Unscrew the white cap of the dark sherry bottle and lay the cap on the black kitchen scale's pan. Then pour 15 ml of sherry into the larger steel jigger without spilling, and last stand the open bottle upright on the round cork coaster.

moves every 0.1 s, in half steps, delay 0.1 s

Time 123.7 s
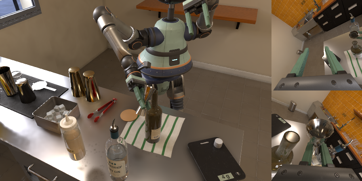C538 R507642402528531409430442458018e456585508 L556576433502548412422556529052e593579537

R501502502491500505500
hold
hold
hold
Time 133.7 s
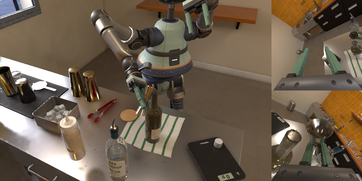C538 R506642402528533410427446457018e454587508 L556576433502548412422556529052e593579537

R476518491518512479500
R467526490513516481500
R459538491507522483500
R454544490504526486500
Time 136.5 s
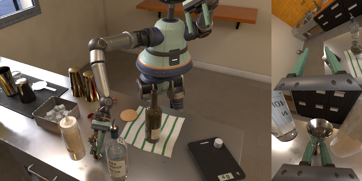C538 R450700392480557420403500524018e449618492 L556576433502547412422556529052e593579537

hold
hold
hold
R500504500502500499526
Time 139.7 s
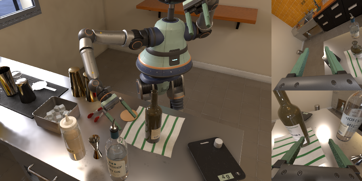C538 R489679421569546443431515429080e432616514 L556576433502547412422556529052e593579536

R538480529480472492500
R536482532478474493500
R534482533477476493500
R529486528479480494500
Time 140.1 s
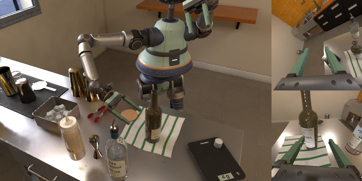C538 R498674428582532453449504414080e428624517 L556576433502548412422556529052e593579536

R522490522484484495500
R513496513490490497500
hold
hold
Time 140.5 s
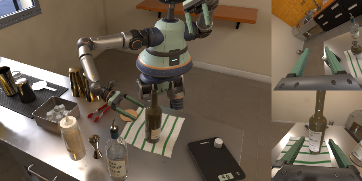C538 R500673430586528456454500411080e427628518 L556576433502548412422556529052e593579536

hold
R511504496e503506490
R520508489e505512484
R526512485
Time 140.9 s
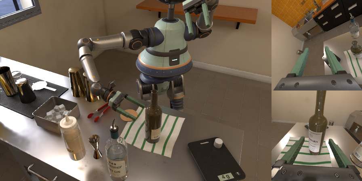C538 R503674429586528456455500411080e428629516 L556576433502548412422556529052e593579537

R531510481
R537510479
R538512481
R538512481
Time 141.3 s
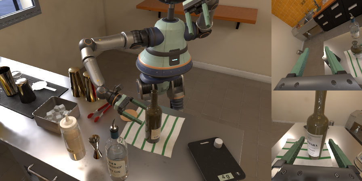C538 R510677425586528457455500411080e433625508 L556576433502548412422556529052e593579537

R536512481
R536512481e528490465
R536510481e532486464
R533510485e529488469
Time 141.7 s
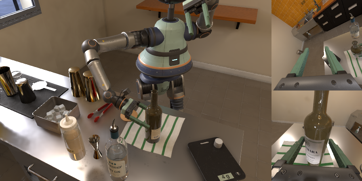C538 R518679421586528457455500411080e439623500 L556576433502548412422556529052e593578537

R527508487e522496478
R516504492e513500487
Re503500497
hold
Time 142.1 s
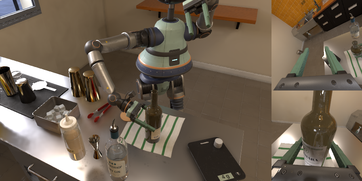C538 R522681419586528457455500411080e443623496 L556576433502548412422556529052e593579537

R498500501498500501460
R500500500498500501460
R500500500500500500460
R499500498500500500490
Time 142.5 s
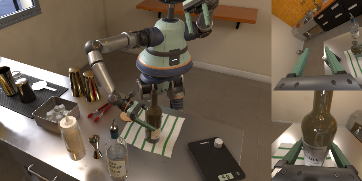C538 R522681419585528456455500411076e442623497 L556576433502548412422556529052e593579537

R500500500500500500490
R500494500500502500490
R500484500
R500470500499500498500
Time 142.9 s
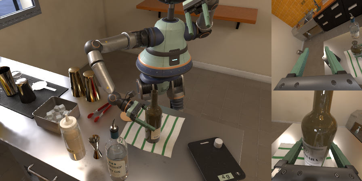C538 R522681419585529456454500411076e442622497 L556576432502548412422556529052e593579537

R503456501
R503454501
R503466501
R501480502
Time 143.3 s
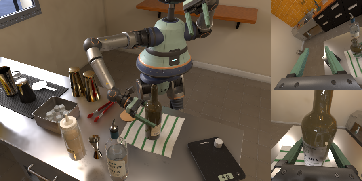C538 R522673419585528456454500411076e441619499 L556576432502548412422556529052e593579537

hold
hold
hold
hold
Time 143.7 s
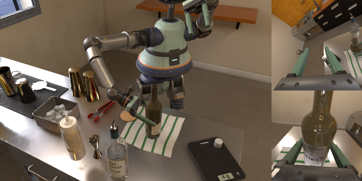C538 R522673419585528456454500411076e441619499 L556576432502548412422556529052e593579537

hold
R501494502
hold
hold
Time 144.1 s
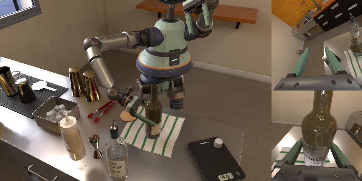C538 R522673419585528456454500411076e441619499 L556576432502548412422556529052e593579537

R492492513500494500500
R482488527500490500500e494484513
R469488546498484501500
R463492564498476501500
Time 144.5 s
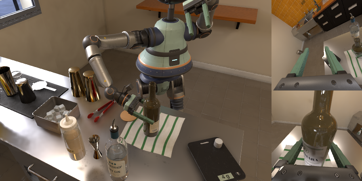C538 R518672424588528462461500408076e439617502 L556576432502548412422556529052e593579536

R453498579500470500500
R447498586500468500500
R443498587500466500500e476502536
R442498585500468500500e483498529
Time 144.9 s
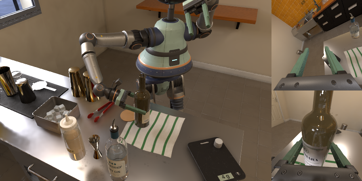C538 R507671442594528483483500402076e433617510 L556576432502548412422556529052e593579536

R445498580499470498500e486496526
R449498572497474499500e490492520
R457502559498480501500e496490512
R467504545500484500500e498494507
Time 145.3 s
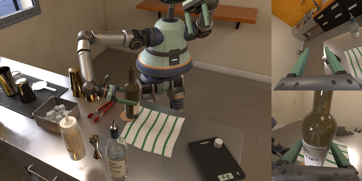C538 R496672457596528501501499400076e431616515 L556576433502548412422556529052e594578537

R476512534500488500500e498504501
R484516520500492500500e497510499
R491512511e499510496
Re501500497
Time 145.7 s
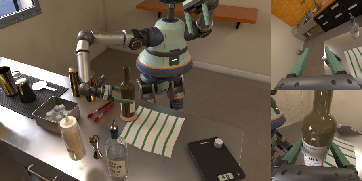C538 R492675462596528507508500400076e430617516 L555576432502548412422556529052e593578537

hold
hold
R501506502
R500514500
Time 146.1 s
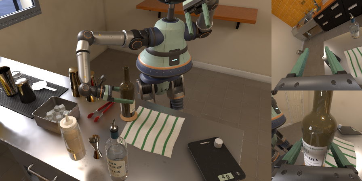C538 R492676462596528507508500400076e430617516 L556576432502548412422556529052e593579537

R500516500
R500514500
R501512502
R500508500
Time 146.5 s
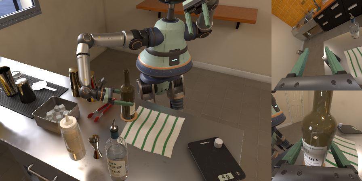C538 R492679462596527507508500400076e430621515 L556576433502548412422556529052e593579537

hold
hold
hold
R501512502499500503510
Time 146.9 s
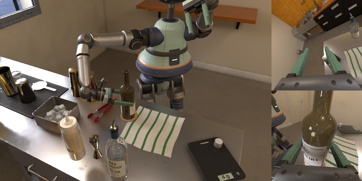C538 R492679462596527507508500400076e430622515 L556576433502548412422556529052e593579537

hold
R500506500500502500500
hold
R500502500500500500500
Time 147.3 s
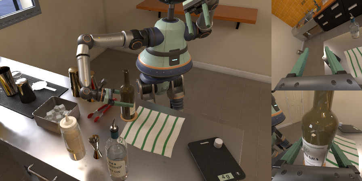C538 R492680462596527507507500400080e429622515 L556576433502548412422556529052e593579537

hold
hold
hold
hold
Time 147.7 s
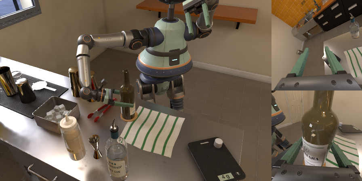C538 R492680462596528507507500400080e429623515 L556576433502548412422556529052e593579537

hold
hold
hold
R491496499
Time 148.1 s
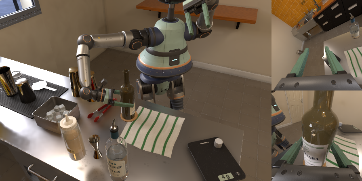C538 R492680462596528507507500400080e429623515 L556576433502548412422556529052e593579537

R482490498
R470486498
R455484498
R446482497e502490499
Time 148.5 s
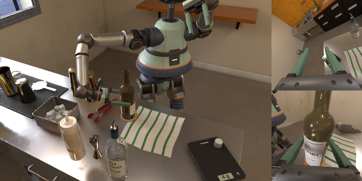C538 R486678461596528507507500400080e429621516 L556576433502548412422556529052e593579537

R444480496e503492497
R441472495
R442466497
R453470497
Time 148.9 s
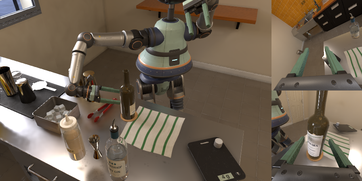C538 R473672460596528507507500400080e430619516 L556576433502547412422556529052e593579537

R468478498
R483488499
hold
hold
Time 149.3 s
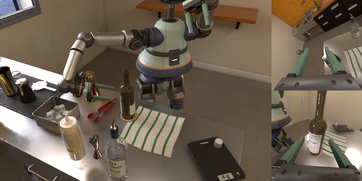C538 R468669460596528507507500400080e430619516 L556576433502548412422556529052e593579536

R500500500
hold
hold
hold
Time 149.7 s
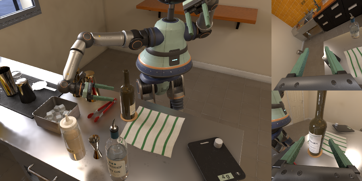C538 R468669460596528507507500400080e430619516 L556576433502548412422556529052e593579536

hold
hold
hold
hold
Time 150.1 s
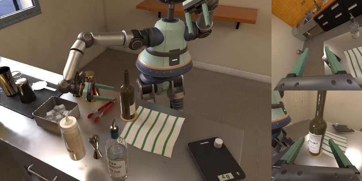C538 R468669460596528507507500400080e430619516 L556576433502548412422556529052e593579536

hold
hold
hold
hold
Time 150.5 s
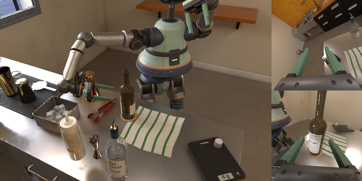C538 R468669460596528507507500400080e430619516 L556576433502548412422556529052e593579536

hold
hold
hold
hold
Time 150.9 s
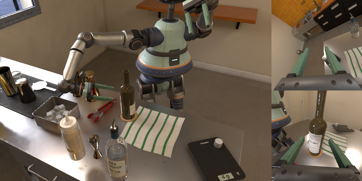C538 R468669460596528507507500400080e430619516 L556576433502548412422556529052e593579536

done
